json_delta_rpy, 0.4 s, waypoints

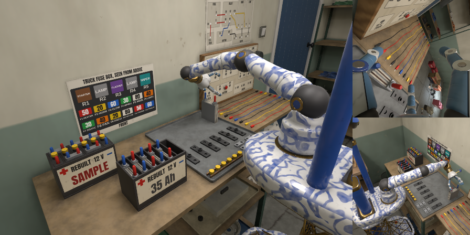R 681 -230 226, 0 -86 -50, -87 -25 43, 129, tips 0 -72 146, 63 36 147, -62 36 146. Base. Camera -193 747 666, 71 -55 -45, -63 -78 -4

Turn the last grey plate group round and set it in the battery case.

{"arm": {"position": {"x": 7.3, "y": 4.7, "z": -44.3}, "rotation": {"roll": 0.2, "pitch": 0.2, "yaw": 0.9}, "index": {"index_x": 0.3, "index_y": 0.2, "index_z": -0.1}, "middle": {"middle_x": -0.1, "middle_y": -0.3, "middle_z": 0.0}}, "base": {"forward": 0.1, "left": 0.0, "turn_left": 0.0}}
